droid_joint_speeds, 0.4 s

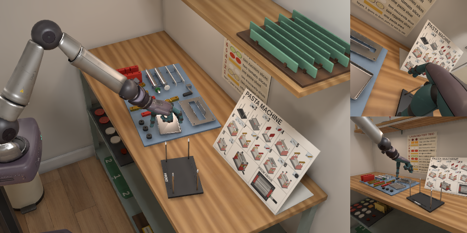R joints -36 44 -27 98 75 0 -50, 645 131 162, 13 -3 -99, 99 -5 14, 96, tips 15 -12 123, 24 105 124, 6 106 125, -10 40 66, -22 39 59. Torso joints 794. Base. Camera 467 -1138 1290, 13 75 -65, 98 -18 -1

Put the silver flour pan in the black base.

[-0.36, 0.19, 0.11, -0.16, 0.15, -0.39, 0.16, 0.00, 0.000, 0.000, 0.000, 0.000, 0.000, 0.000, 0.000, 0.000, 0.000, 0.000, 0.000, 0.000, 0.000, 0.000, 0.000, 0.002, 0.000, 0.000, 0.000]
